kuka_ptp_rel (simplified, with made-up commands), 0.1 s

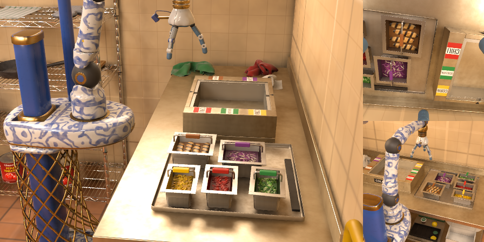R joints 6 7 -6 81 1 93 -79, 449 -80 394, 0 1 -100, 39 92 1, 142, tips 0 -82 147, 71 41 147, -71 41 147. Torso joints 583. Base. Camera 670 -1674 814, -13 91 -40, 99 14 -1

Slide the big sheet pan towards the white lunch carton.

PTP_REL {A1 1.12, A2 -0.31, A3 -1.20, A4 3.33, A5 -0.02, A6 -3.36, A7 1.87}
